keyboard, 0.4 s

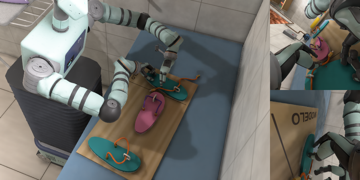R 123 1042 931, 72 64 -28, 36 0 93, 12, tips 12 21 104, 13 55 105, 6 36 61. L 158 1004 861, -5 96 -28, 28 28 92, 9, tips 13 -24 104, 13 -55 106, 6 -37 63. Base. Camera 1874, 2 78 63, 100 -3 0

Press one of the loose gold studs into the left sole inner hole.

R> z2 L> a3 f2 i3 q8 j13
